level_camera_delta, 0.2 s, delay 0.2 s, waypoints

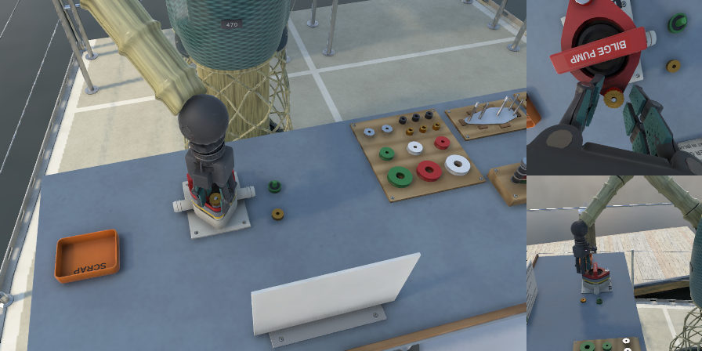R -105 759 543, 0 100 1, 95 0 -32, 41. Base. Camera 879, 0 78 62, 100 0 0

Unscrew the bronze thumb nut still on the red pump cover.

R499499500499500500460 B500500500
